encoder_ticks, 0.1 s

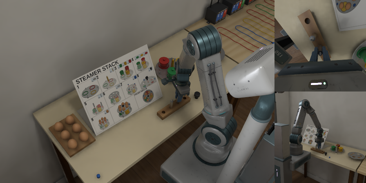R joints -9 18 -37 140 24 28 69, 351 -132 63, 0 0 -100, 89 -45 0, 15. Torso joints 536. Base. Camera -162 700 1187, 46 -48 -75, -72 -70 0
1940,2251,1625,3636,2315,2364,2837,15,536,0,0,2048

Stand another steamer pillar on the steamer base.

1917,2229,1601,3632,2283,2386,2867,0,536,0,0,2048
